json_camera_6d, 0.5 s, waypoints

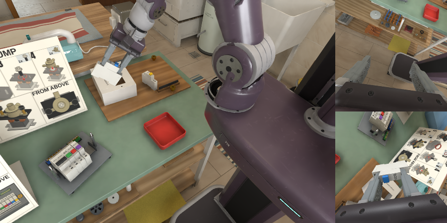R -177 -153 684, -60 61 52, -79 -38 -47, 44. L 173 369 300, -47 14 87, 69 -56 47, 94. Base. Camera 1489, 5 -66 -75
{"right": {"position": [-0.177, -0.153, 0.684], "rotation": [0.094, 0.695, -0.712, -0.795, -0.379, -0.475], "gripper": 0.044}, "left": {"position": [0.173, 0.369, 0.300], "rotation": [-0.552, -0.817, -0.167, 0.687, -0.559, 0.465], "gripper": 0.094}, "base": [0.000, 0.000, 0.000]}

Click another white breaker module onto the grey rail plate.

{"right": {"position": [-0.223, -0.094, 0.622], "rotation": [-0.184, 0.473, -0.861, -0.867, -0.491, -0.084], "gripper": 0.034}, "left": {"position": [0.172, 0.369, 0.300], "rotation": [-0.551, -0.817, -0.167, 0.687, -0.559, 0.465], "gripper": 0.094}, "base": [0.000, 0.000, 0.000]}
